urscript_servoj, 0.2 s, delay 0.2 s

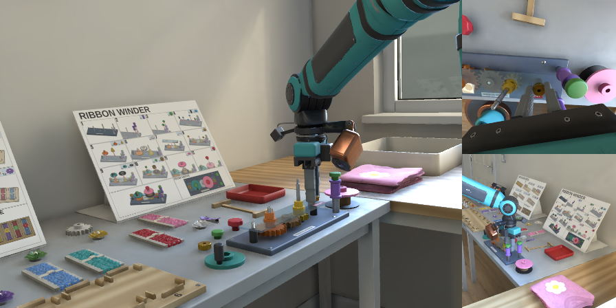R joints 30 2 111 0 67 128, 572 -295 58, 0 0 -100, 37 -93 0, 22. Camera -60 538 311, 72 -68 -15, -69 -72 -6
servoj([0.5232, 0.0294, 1.9360, -0.0002, 1.1710, 2.2346])
rq_move(204)

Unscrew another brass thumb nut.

servoj([0.5251, 0.0306, 1.9336, 0.0022, 1.1755, 1.2502])
rq_move(255)
